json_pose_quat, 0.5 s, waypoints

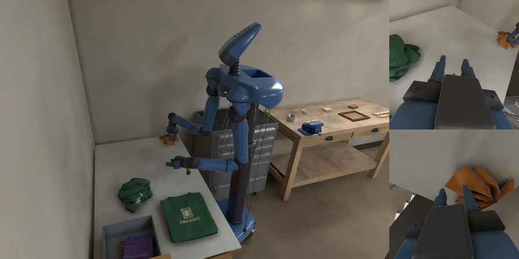R 352 -462 54, 0 0 -100, 74 -67 0, 41. L 453 23 158, 57 -72 -41, -78 -62 0, 40. Base. Camera 669 1450 1206, -23 -85 -48, -97 25 3
{"right": {"position": [0.352, -0.462, 0.054], "rotation": [0.002, -0.914, -0.406, 0.001], "gripper": 0.041}, "left": {"position": [0.453, 0.023, 0.158], "rotation": [0.238, 0.756, -0.363, 0.490], "gripper": 0.040}, "base": [0.000, 0.000, 0.000]}

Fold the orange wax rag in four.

{"right": {"position": [0.353, -0.468, 0.016]}, "left": {"position": [0.454, 0.024, 0.158]}}
